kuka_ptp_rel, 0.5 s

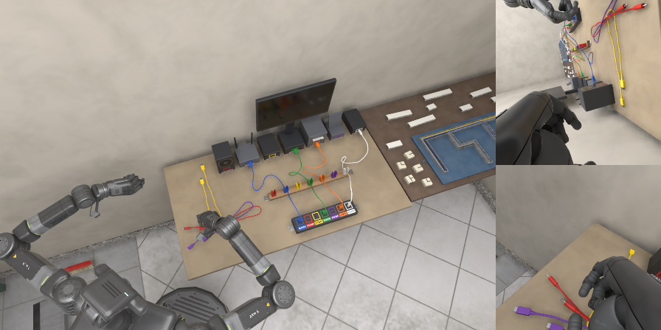R joints 62 39 -53 112 80 -72 18, 423 -47 125, -26 22 -94, 65 76 0, 12, tips 17 28 106, 17 67 108, 6 44 74, -10 40 66, -22 40 59. L joints 77 81 -67 120 88 -31 -67, 516 286 228, 84 7 -53, -9 100 0, 29, tips 15 -16 124, 15 -77 126, 6 -44 74, -10 -40 66, -22 -39 60. Torso joints 249. Base. Camera 98 -405 1461, 45 18 -88, 32 -95 -4

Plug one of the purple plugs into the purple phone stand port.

R: PTP_REL {A1 -9.60, A2 -0.31, A3 -4.45, A4 0.13, A5 -8.67, A6 7.77, A7 -2.43}
L: GRIP(29.2)
